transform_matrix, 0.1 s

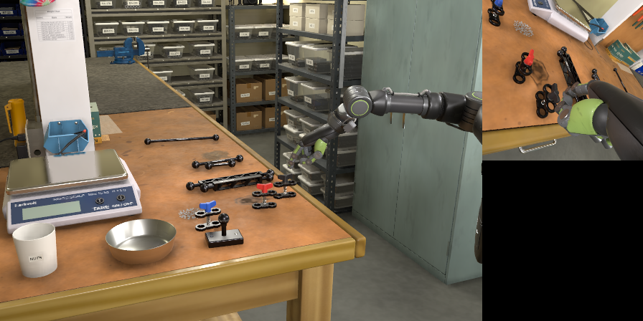R 533 -267 86, 0 1 -100, 100 4 0, 0, tips 33 71 88, 30 104 107, 6 47 62, -12 44 57, -26 42 54. Camera 160 963 535, 41 -86 -32, -90 -43 -1
matrix: -0.043 0.999 -0.003 0.533 0.999 0.043 0.007 -0.267 0.007 -0.002 -1.000 0.086; gripper: 0.000; thumb: 0.033 0.071 0.088; index: 0.030 0.104 0.107; middle: 0.006 0.047 0.062; ring: -0.012 0.044 0.057; little: -0.026 0.042 0.054

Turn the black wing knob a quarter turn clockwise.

matrix: -0.044 0.999 -0.001 0.533 0.999 0.044 0.007 -0.267 0.007 -0.001 -1.000 0.071; ring: -0.012 0.044 0.058; little: -0.026 0.043 0.054
